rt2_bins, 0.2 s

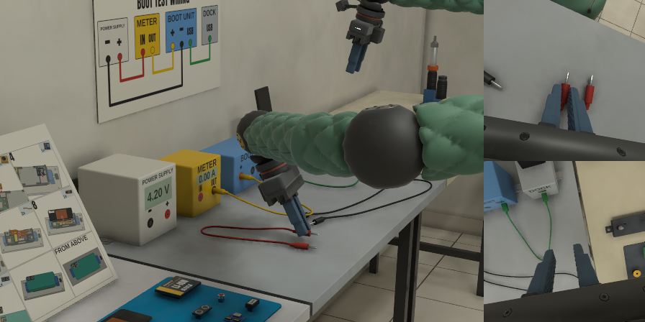R 719 -611 1031, 25 -7 -97, -29 -96 0, 26. L 771 -89 789, -45 6 -89, 13 99 0, 11. Base. Camera 587 1404 1349, 19 -94 -27, -98 -20 1

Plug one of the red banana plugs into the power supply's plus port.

0 128 128 128 128 128 128 194 140 129 141 128 128 94 255 128 128 128
